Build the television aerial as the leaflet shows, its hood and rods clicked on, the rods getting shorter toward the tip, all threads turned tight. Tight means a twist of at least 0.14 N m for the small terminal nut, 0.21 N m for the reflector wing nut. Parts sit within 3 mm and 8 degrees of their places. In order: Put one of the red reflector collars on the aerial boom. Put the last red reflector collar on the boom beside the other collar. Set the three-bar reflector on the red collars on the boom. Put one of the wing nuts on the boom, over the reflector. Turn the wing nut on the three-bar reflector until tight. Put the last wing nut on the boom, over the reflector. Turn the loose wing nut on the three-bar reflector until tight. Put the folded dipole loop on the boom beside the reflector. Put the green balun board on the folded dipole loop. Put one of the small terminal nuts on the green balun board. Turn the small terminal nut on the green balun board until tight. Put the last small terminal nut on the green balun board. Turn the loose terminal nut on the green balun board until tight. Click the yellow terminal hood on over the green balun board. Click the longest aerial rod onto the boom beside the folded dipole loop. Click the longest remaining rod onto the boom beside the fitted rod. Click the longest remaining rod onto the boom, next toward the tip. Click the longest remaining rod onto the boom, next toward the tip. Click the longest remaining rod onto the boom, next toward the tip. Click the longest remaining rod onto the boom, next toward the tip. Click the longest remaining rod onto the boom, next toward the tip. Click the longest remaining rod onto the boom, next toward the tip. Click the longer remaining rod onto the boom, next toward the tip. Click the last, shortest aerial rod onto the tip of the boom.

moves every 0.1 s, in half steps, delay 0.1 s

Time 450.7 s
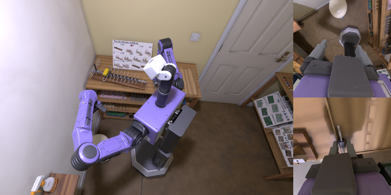C556 R541802489500600500600500493029e540665472 L426730363500600500560500580094e443663282

hold
R500500500500500500471
hold
R499500499
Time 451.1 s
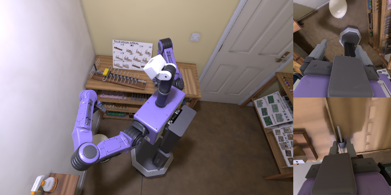C556 R541803489500600500600500492020e541666472 L426730363500600500560500580094e443663282

hold
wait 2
R500472500
R494442500
R483412503500502500500
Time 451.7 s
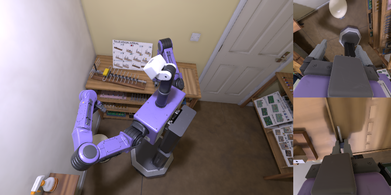C556 R541802489500600500600500493015e540665471 L426730363500600500560500580094e443663282

R470402501499504499500
R465414501499506499500
R460434502499506499500
R442444506500508500500
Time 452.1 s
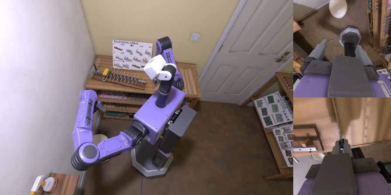C556 R537788489500600500600500491015e535655459 L426730363500600500560500580094e443663282

R415446510500510500500
R380448514500514500500e421502418
R355458515500514500500e415520424
R348480513500514500500
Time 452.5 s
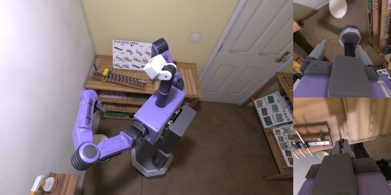C556 R526780490500600500599500486015e526652447 L426730364500600500560500580094e443663282

R361504512500512500500
R399528508499510501500
R439542506
R472538502
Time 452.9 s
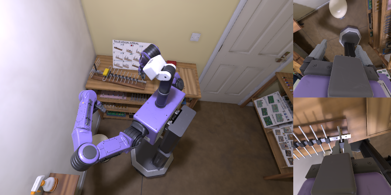C556 R504778492501600500598499479015e514658440 L426730363500600500560500580094e443663282

R487528501
hold
hold
hold
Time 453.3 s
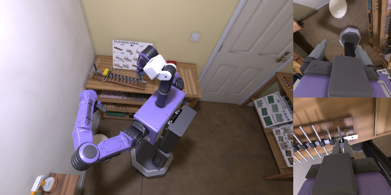C556 R500783493500600500597500477015e512662442 L426730364500600500560500580094e443663282

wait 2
R501504501
R503510503
R501514501
R501514501
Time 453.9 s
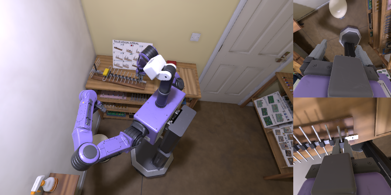C556 R500784493500600500597500477015e512662443 L426730363500600500560500580094e443663282

R500514500
R500516500
R500518500
R500520500
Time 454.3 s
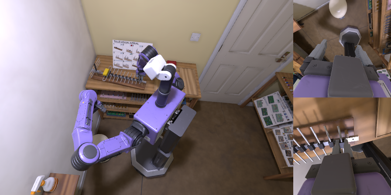C556 R500787493500600500597500477015e511664445 L426730363500600500560500580094e443663282

R500518500
R500516500
R500512500
hold
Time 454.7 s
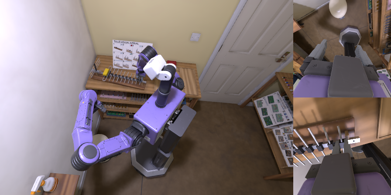C556 R500789493500600500597500477015e511666446 L426730363500600500560500580094e443663282

hold
hold
R500512500
R500518500
R500524500
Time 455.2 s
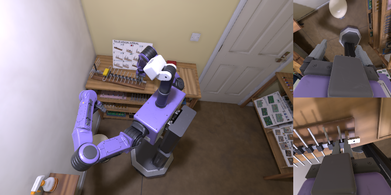C556 R500789493500600500597500477015e511666446 L426730363500600500560500580094e443663282

R500528500
hold
hold
R500516500
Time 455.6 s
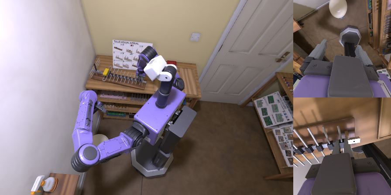C556 R500790493500600501597501477015e511666447 L426730362500600501560499580094e443663282

R500508500
R500504500
R500500500
hold
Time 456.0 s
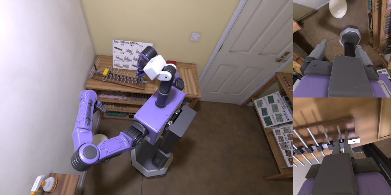C556 R500790493500600500597500477015e511666446 L426730363500600500560500580094e443663282

hold
hold
R500498500
hold
R500496500
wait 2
R500496500500500500511
hold
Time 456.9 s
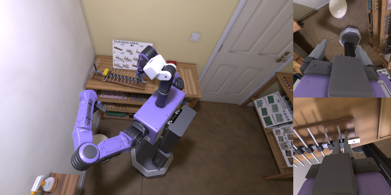C556 R500790493500600500597500477015e511665446 L426730364500600500560500580094e443663282

hold
hold
hold
hold
hold
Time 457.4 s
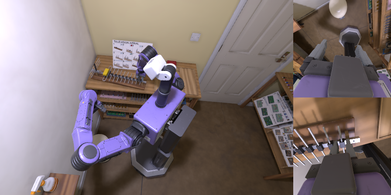C556 R500789493500600500597500477026e511665446 L426730363500600500560500580094e443663282

R501476501
R507452504
R521438519500496500500
R535442530500494500500e524470493
R542460537500494500500
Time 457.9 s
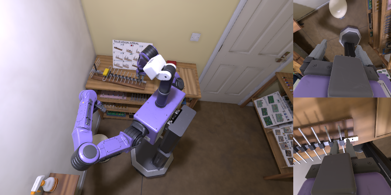C556 R501782494500600500598500478026e514661444 L426730363500600500560500580094e443663282

R545480538499494499500
R553496546499490499500
R567508558500486500500
R589516578500482500500
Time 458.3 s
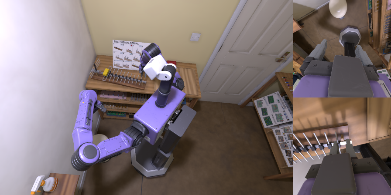C556 R508779500500600500598500482026e517660446 L426730363500600500560500580094e443663282

R606520592500480500500
R619526602500478500500
R624528605501478499500e565538590
R624530605501478499500e568544587
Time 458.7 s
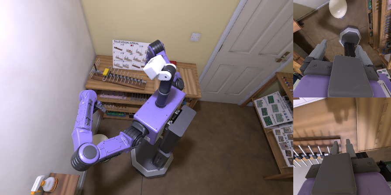C556 R525782515500600499600500494026e528664463 L426730363500600500560500580094e443663282

R624530605501476499500e571552582
R624530605501476499500e578556578
R624532605503476500503e581564572
R619530602503478500500
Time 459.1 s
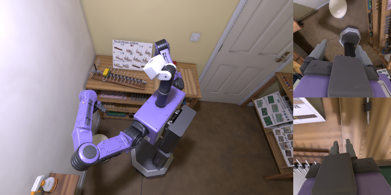C556 R541786529500600499600500505026e536670473 L426730363501600500560499580094e443663282

R609528592503480500500
R582528571501484499500
R554528548
R528524526
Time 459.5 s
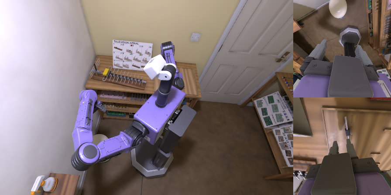C556 R559791544500600500599500516029e548680482 L426730364500600500560500580094e443663282

R513516513
hold
hold
hold
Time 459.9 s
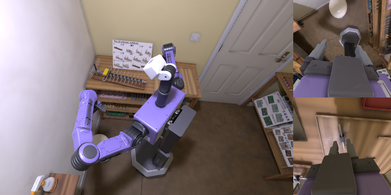C556 R563794548500600500598500518029e551685485 L426730363500600500560500580094e443663282

hold
R500510500
R501522501
R501534501
R501538501
